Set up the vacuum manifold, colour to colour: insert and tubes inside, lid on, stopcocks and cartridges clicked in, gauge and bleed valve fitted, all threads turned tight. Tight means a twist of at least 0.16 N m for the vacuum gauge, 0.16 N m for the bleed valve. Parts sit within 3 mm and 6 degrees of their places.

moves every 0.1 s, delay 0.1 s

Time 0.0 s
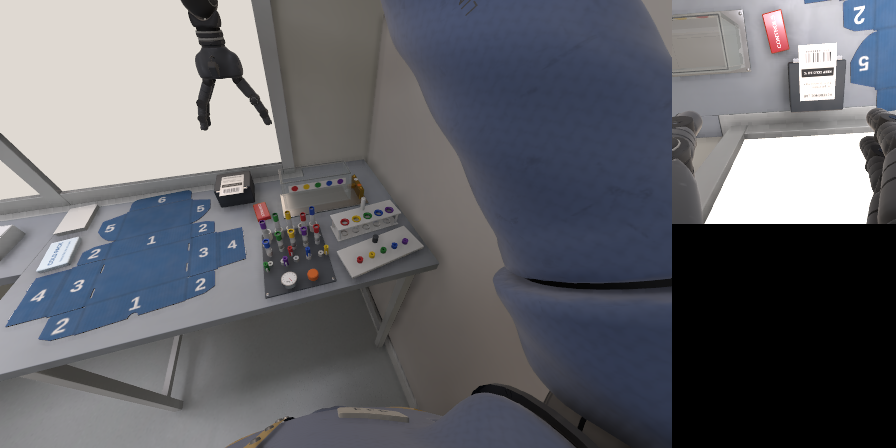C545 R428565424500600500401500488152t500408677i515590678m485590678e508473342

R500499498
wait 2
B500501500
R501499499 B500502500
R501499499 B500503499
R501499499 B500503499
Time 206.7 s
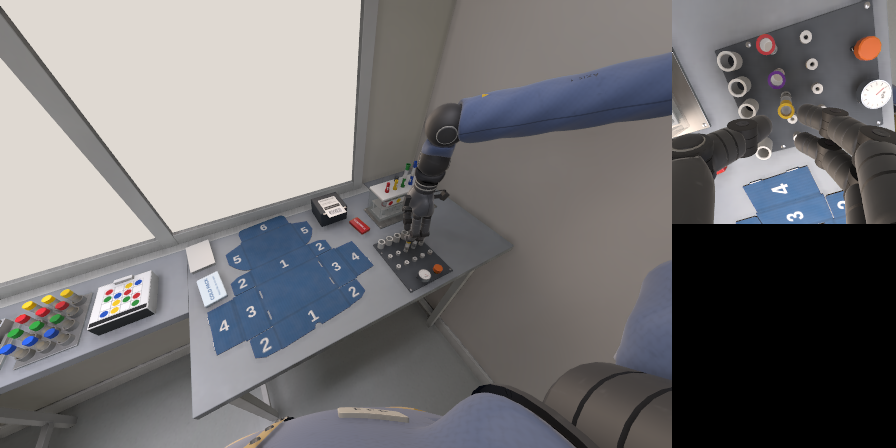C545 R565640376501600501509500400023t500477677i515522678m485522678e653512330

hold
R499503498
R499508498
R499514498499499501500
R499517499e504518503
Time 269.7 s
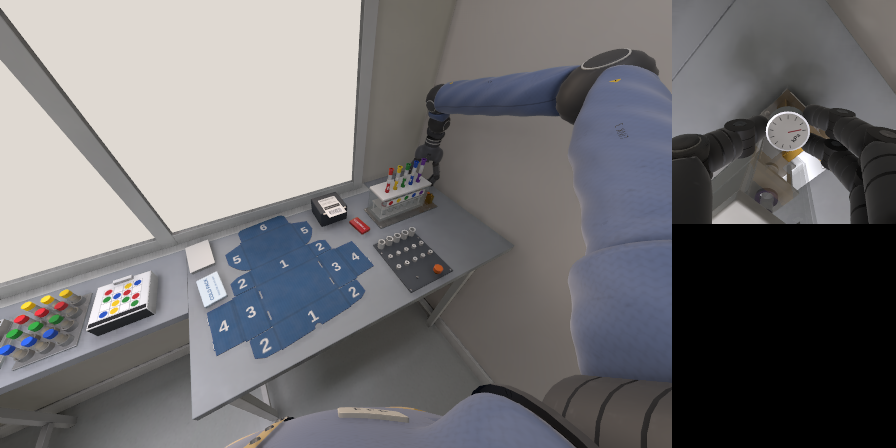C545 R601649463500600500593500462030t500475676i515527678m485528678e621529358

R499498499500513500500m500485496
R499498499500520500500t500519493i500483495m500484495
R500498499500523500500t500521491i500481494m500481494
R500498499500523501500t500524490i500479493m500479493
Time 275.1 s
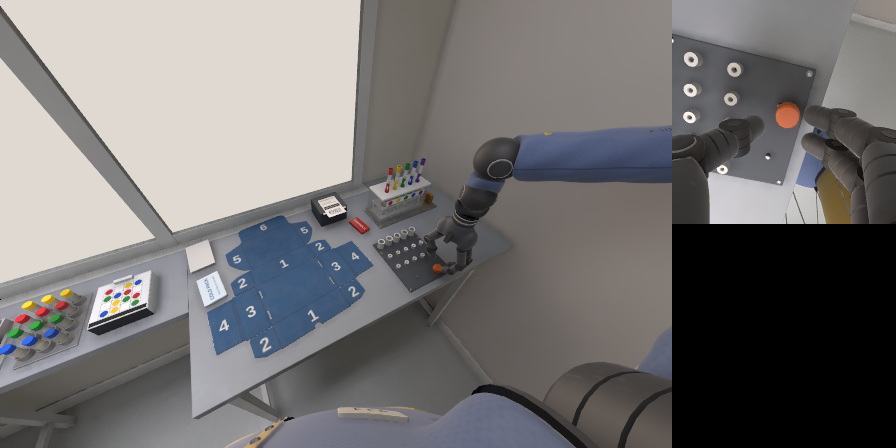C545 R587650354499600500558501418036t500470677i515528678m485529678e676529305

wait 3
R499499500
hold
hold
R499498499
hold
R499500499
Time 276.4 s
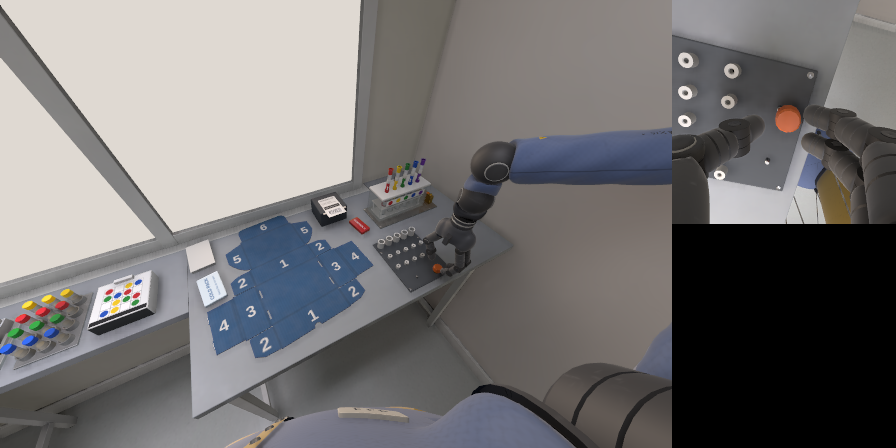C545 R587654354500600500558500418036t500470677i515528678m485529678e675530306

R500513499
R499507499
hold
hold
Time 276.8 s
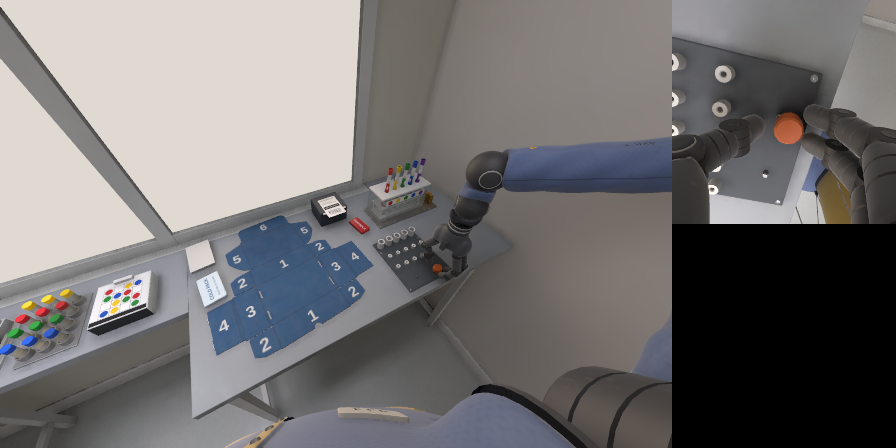C545 R587659354500600500558500418036t500470677i515528678m485529678e675535308

hold
hold
Rt500505500i500496501m500495500
hold
Rt500505500i500496500m500495500
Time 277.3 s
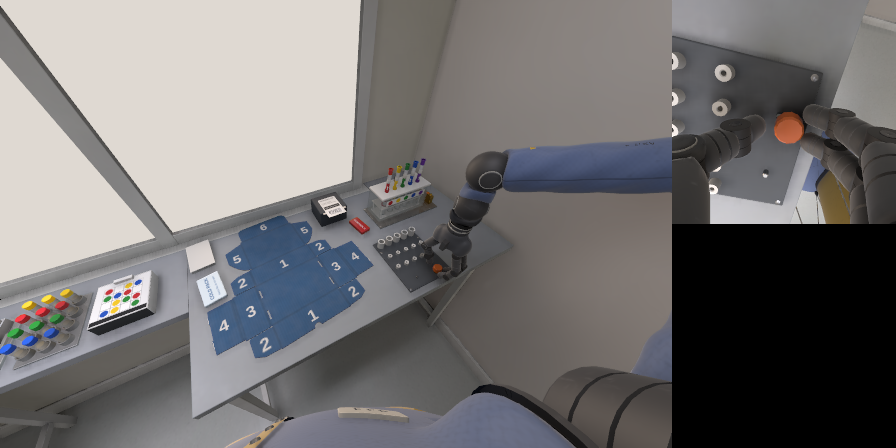C545 R587659354500600500558500418032t500472677i515526678m485527678e675535308

Rt500505500i500494500m500495500
Rt500505500i500494500m500495500
Rt500505500i500495500m500499500
R499499499t500505500i500499500m500501500
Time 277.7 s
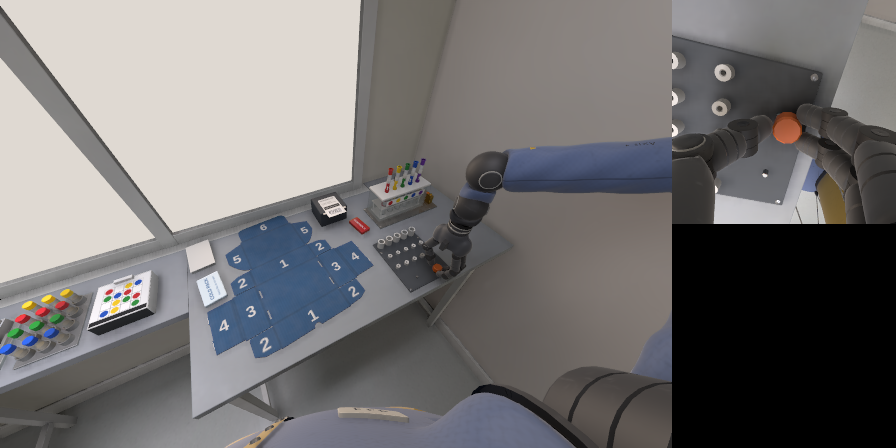C545 R587659354500600500558500418021t500478677i515521679m485522679e675535308

Rt500502499i500497499m500497499
Rt500503498i500495498m500494498
Rt500501498i500495498
R499496499t500502499i500496499m500496499
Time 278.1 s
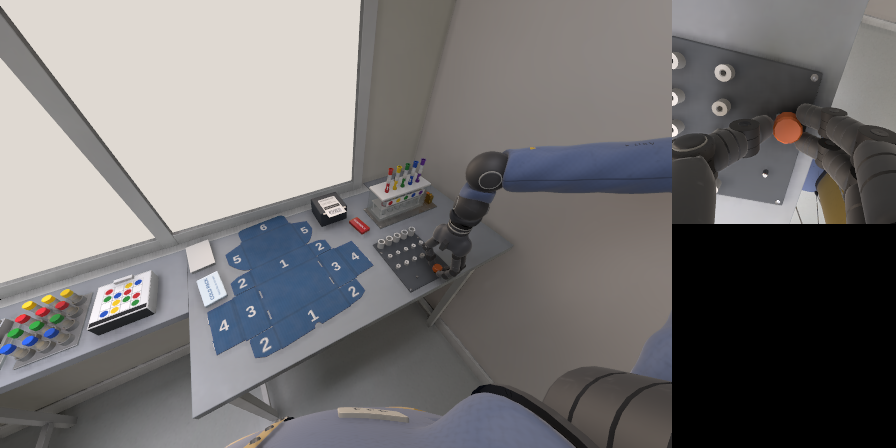C545 R587659354500600500558500418020t500479676i515521678m485522678e675535308

R499489499i500497499
R500481505
R503476516t500504499
R506471529
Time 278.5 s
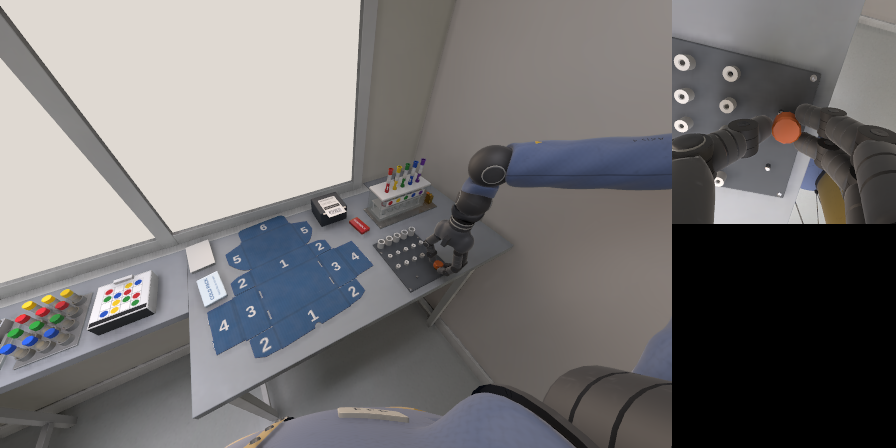C545 R587654356500600500558500418020t500478676i515520678m485521678e676534307

R508469538e496486503
R509468543i500497499e492483507
R508468545e491483509
R509469546
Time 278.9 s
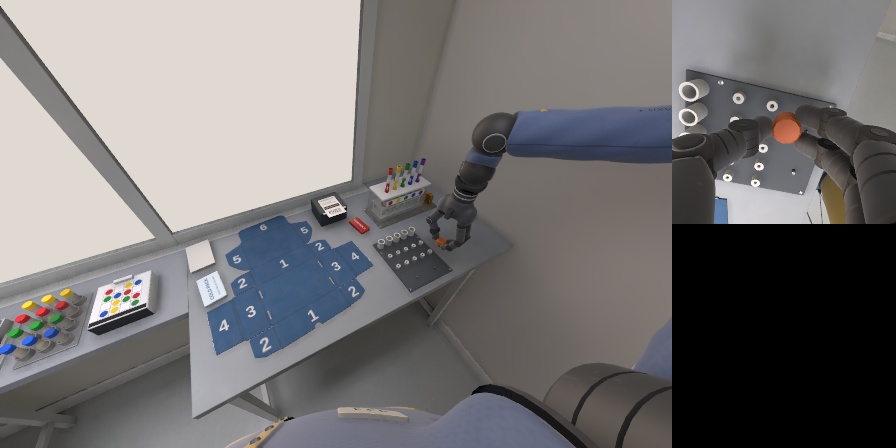C545 R591642372500600500558500418020t500478676i515520678m485521678e673528308

R509470546
R510471547t500504499m500496499
R510472547e485485516
R510474548e483484517
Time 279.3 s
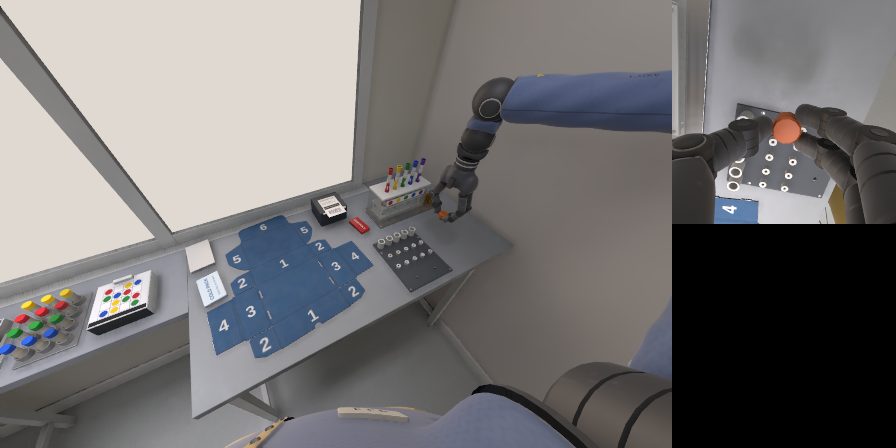C545 R596630392500600500558500418020t500478676i515520678m485521678e668521314

R509475549e480486520
R510478549e479489521
R510480549e477490523
R511483551e474491525
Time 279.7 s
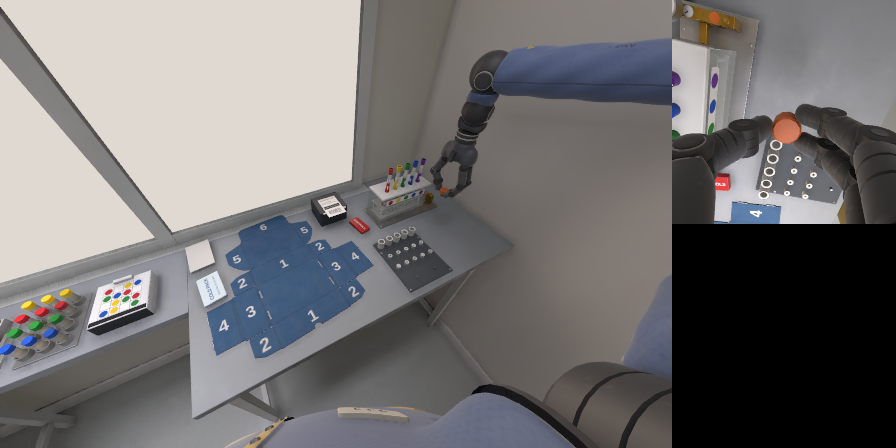C545 R602620413499600499558500418020t500478676i515520678m485521678e660515322

R510488552e470493528
R510495551502500499500
R510507549
R509518540
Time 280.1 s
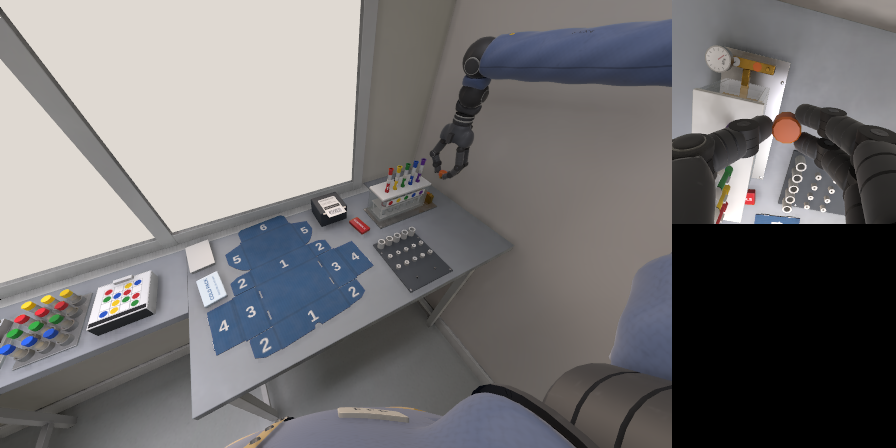C545 R607617435500600500558500418020t500478676i515520678m485521678e648511334

R506526526
R503526513
R501520503
R500511499
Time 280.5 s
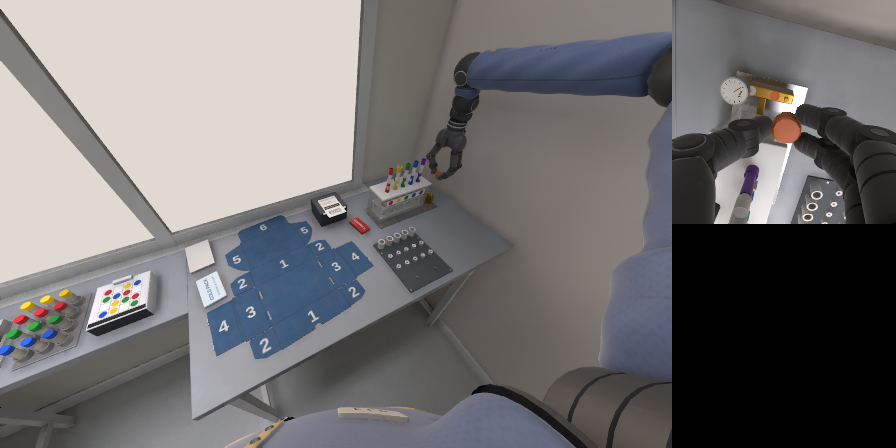C545 R610628446500600500558500418020t500478676i515520678m485521678e640516342

R498503498
R498500498
hold
hold
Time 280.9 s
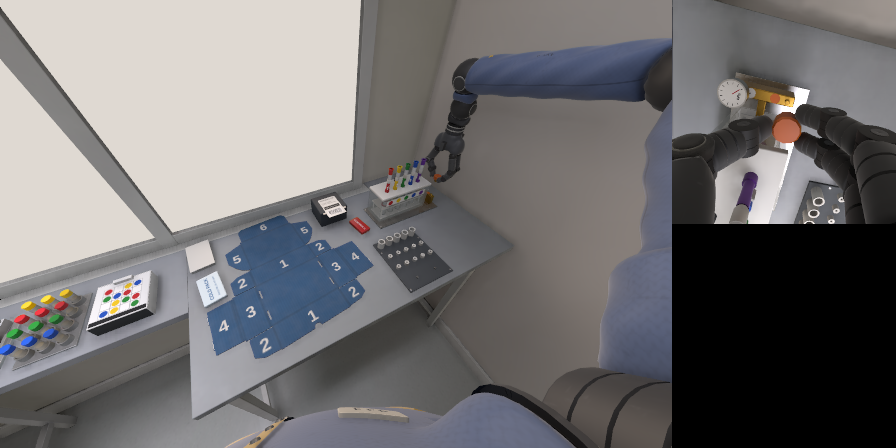C545 R609630446500600501558501418020t500478676i515520678m485521678e641518343

hold
hold
R500498497
hold
R499498498
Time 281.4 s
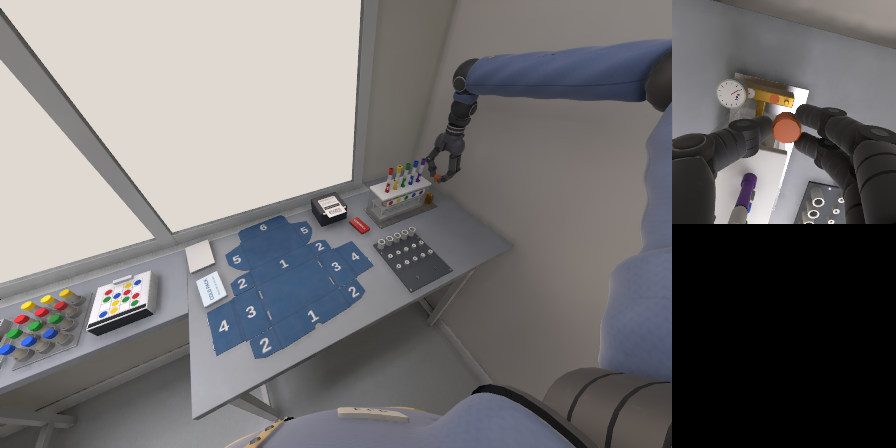C545 R610630445500600501558501418020t500478676i515520678m485521678e641518342

hold
hold
R499506499
R500515499500500501500
R501526499499500501500e496514507
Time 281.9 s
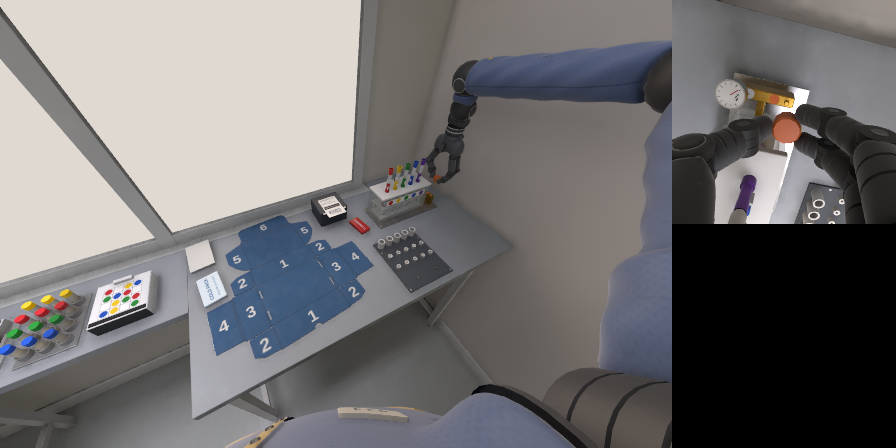C545 R610632446500600501558501418020t500478676i515520678m485521678e641519343

R501532500499500501500
R499530500500500501500
R499524499
R499512498501501500500
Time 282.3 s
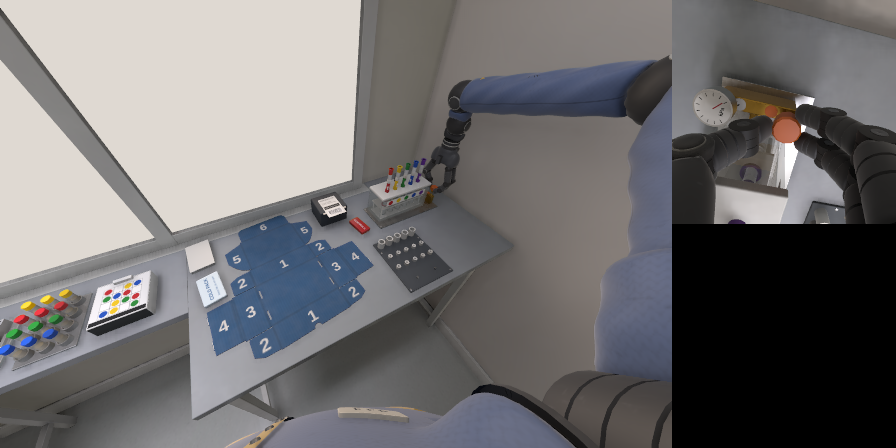C545 R610645446499600500558501418020t500478676i515520678m485521678e640525345

R499505498501503500500
R500500499501506500500
R500500499500509500500
R500500499500508500500
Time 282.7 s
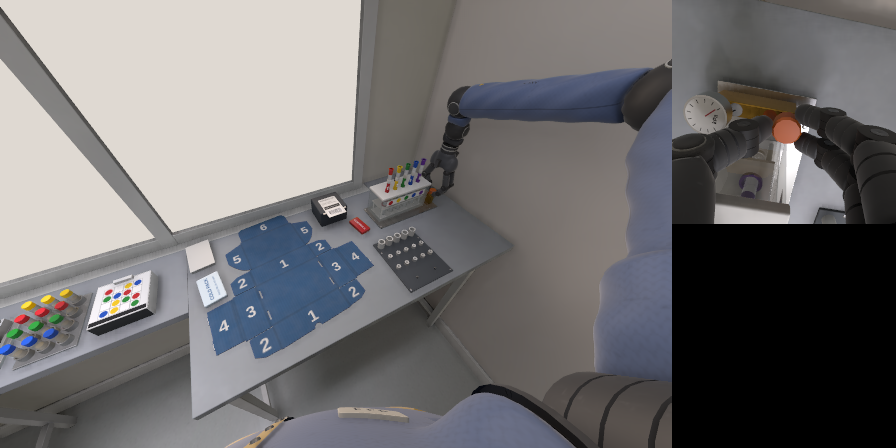C545 R610648446499600501552501415020t500479676i515520678m485521678e641527345

R500500499500506500500
hold
hold
Ri500498500m500497499
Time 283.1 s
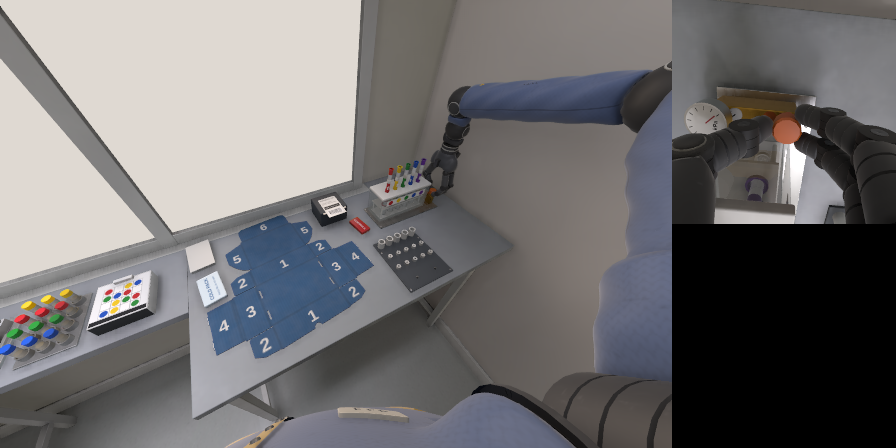C545 R610648446498600501546501411020t500479676i515520678m485522678e642528345

Rt500501500i500499500m500499500
Rt500499500i500501500m500501500
Rt500498500i500502500m500502500
Rt500496500i500504500m500504500
Rt500496500i500504500m500504500
Ri500504500
Rm500501500
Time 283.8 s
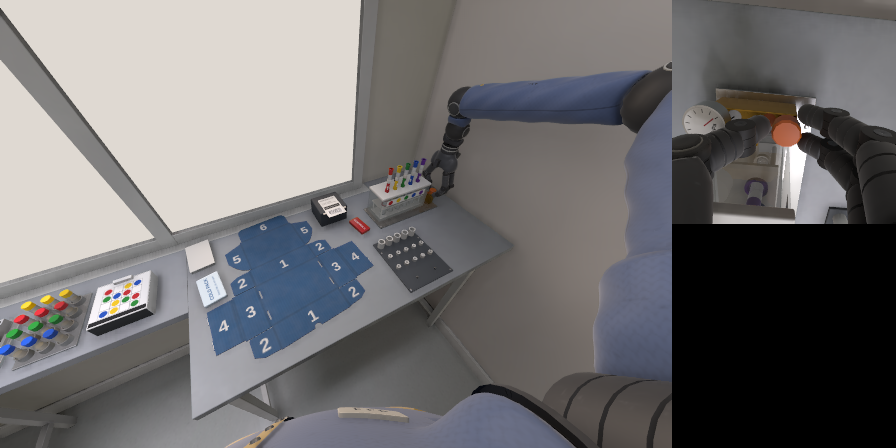C545 R610648446498600500546501411027t500475677i515523678m485525678e641528345

R498497498500503500500t500499500
R498500499500517499500
R498502498499529499500
R497500492500523499500
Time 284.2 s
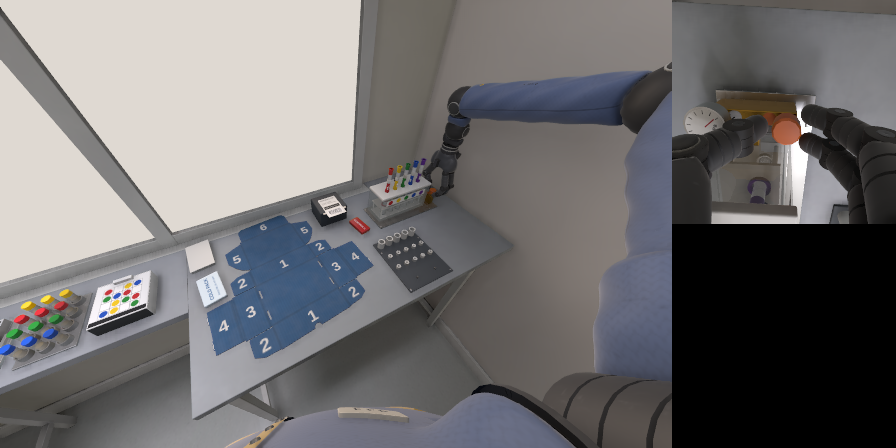C545 R610648446499600501537501407031t500473677i515526678m485526678e642529345

R497496488
R504495490
R511496495e500499500
R515498495499500500500t500505499
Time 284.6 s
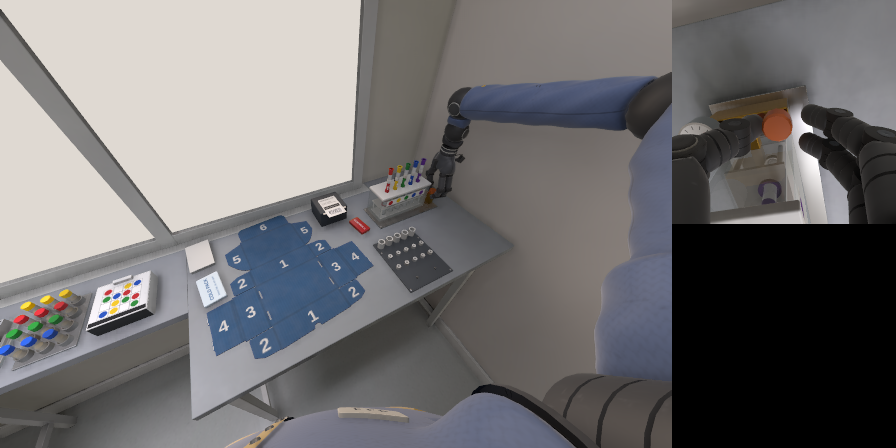C545 R610648443500600501518501402035t500468678i515526678m485526678e644530343

R515498491t500507498
R511498486t500508498
R508498484t500510498
R509498493t500512497
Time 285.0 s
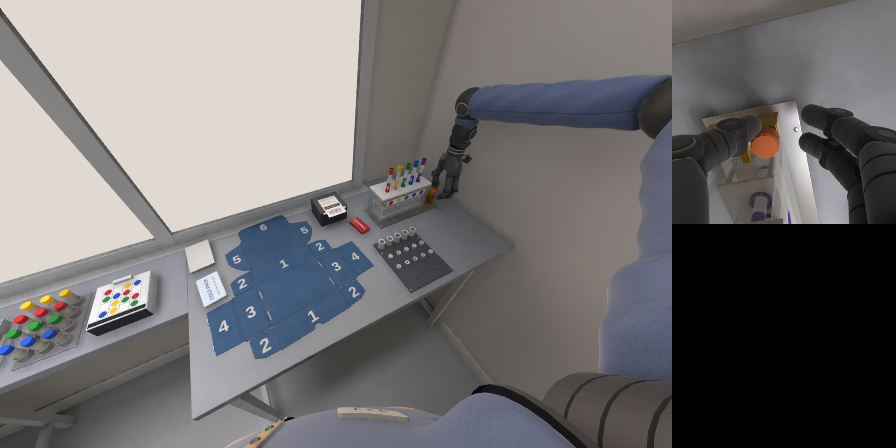C545 R616648440500600500517500401038t500466678i515526678m485526678e647529340

R508498506t500511497
R500498522t500503499
R489499530t500497501
R481499519t500495502
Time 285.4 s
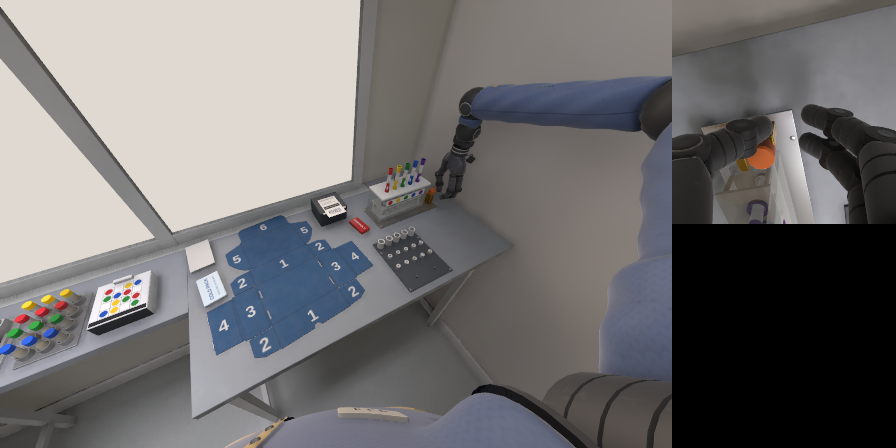C545 R618648443500600500518500402026t500477675i515526678m485526678e646530342

R479498503t500496501
R479498494m500496499
R481498493m500493499
R489498488m500493498
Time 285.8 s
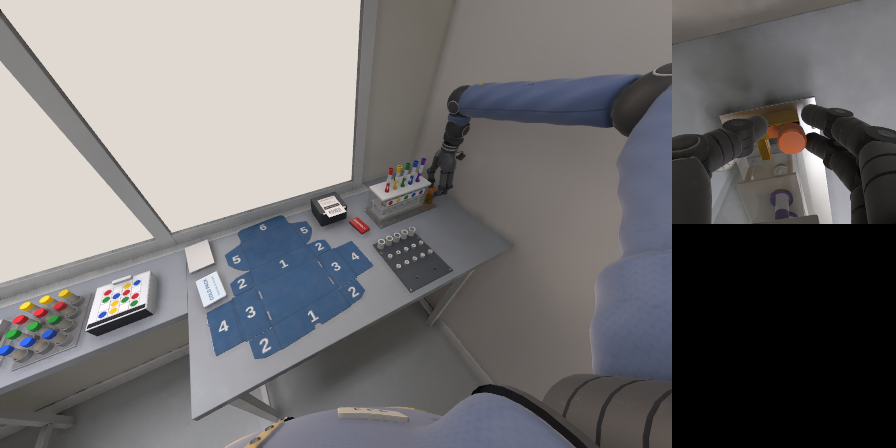C545 R611648447500600500518500402033t500473677i515526678m485530679e640530346

R499499483m500497499
R509498487m500501500e510500492
R514498494
R516499495
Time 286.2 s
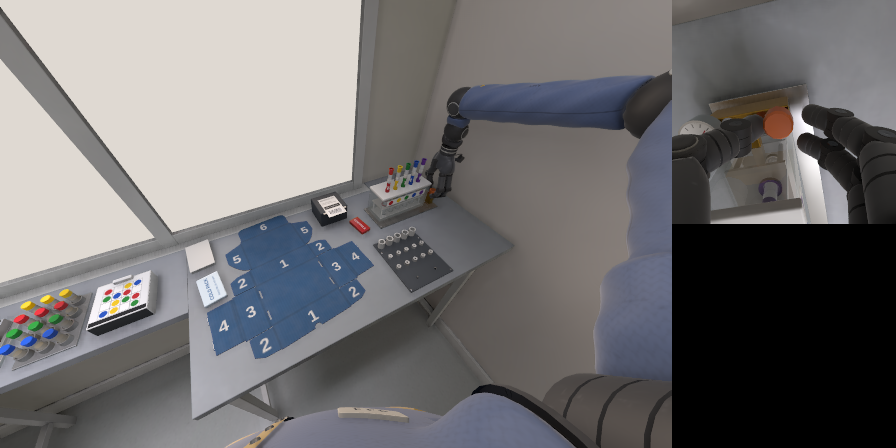C545 R610648443500600500518500402034t500469677i515526678m485525678e644530343

R515499491t500506499
R512499486t500507499
R508498484t500509498
R508498492t500510498
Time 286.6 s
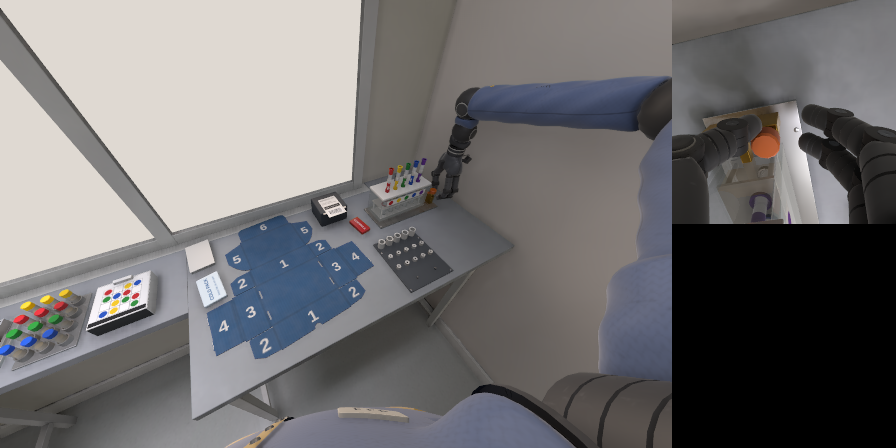C545 R616648440500600500518500402037t500467678i515526678m485526678e648530340

R508498506t500510498
R500499522t500503499
R489499530t500498500
R481499519t500496501
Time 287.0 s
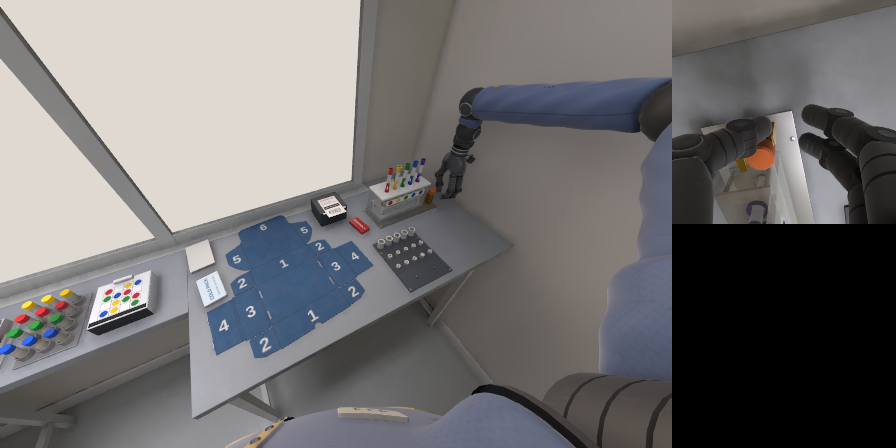C545 R618648443500600500518500402027t500477676i515526678m485526678e646531342

R479498502
R479497494m500496500e495498503
R481497494m500494499e495498503
R489498489m500494499e503502498
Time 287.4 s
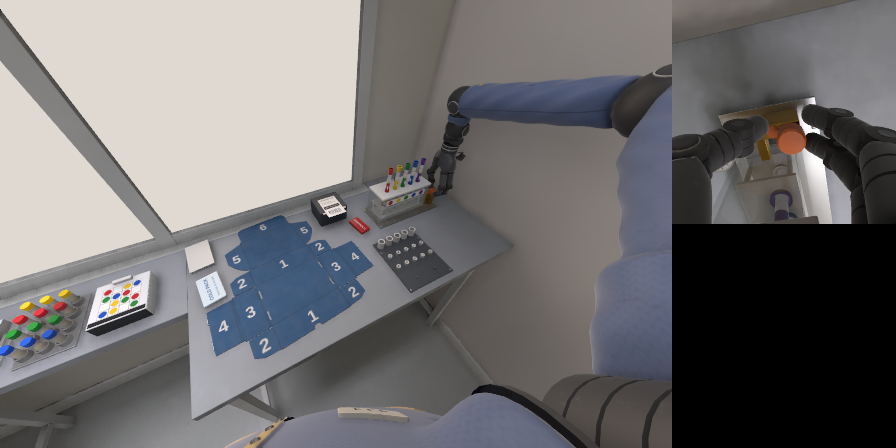C545 R611648447500600500518500402032t500473677i515526678m485530679e640530346

R499499483m500498499e512503491
R509499486
R514498494m500501500
R516499495
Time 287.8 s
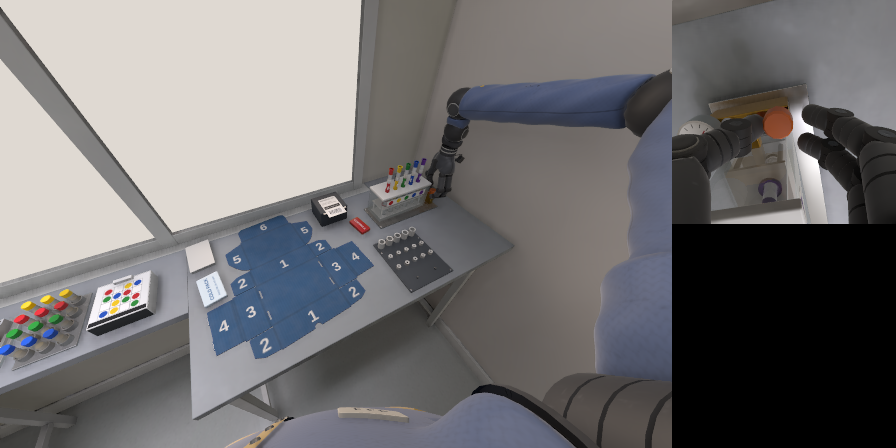C545 R610648443500600500518500402034t500469678i515526678m485525678e644529343

R515499491t500506499
R512499485t500507498
R508499483t500509498
R509499492t500510497
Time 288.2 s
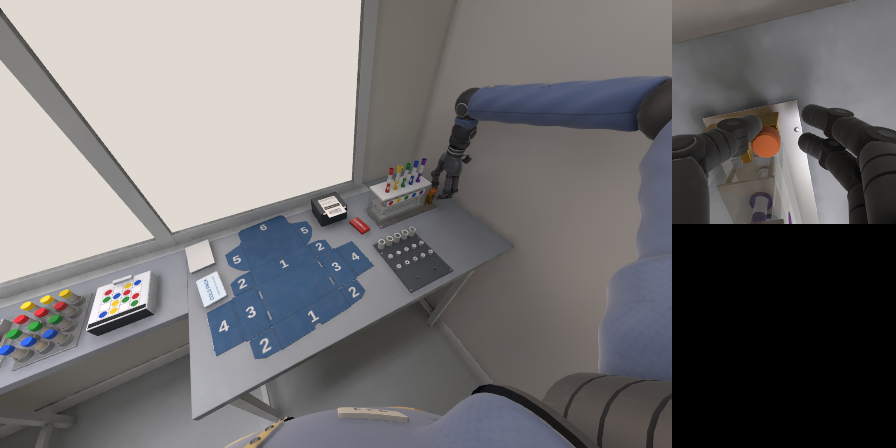C545 R616648440500600501518501402037t500467678i515526678m485526678e648530340

R508498506t500510497
R500498522t500501500
R490499530t500497501
R490499521
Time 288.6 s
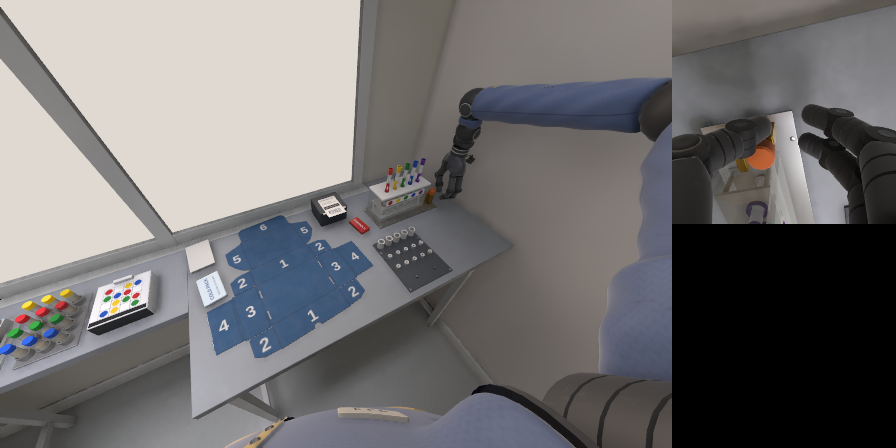C545 R618648443500600500518500402027t500476675i515526678m485526678e646531342

R496498507
hold
Rm500496500
R498498498m500495499
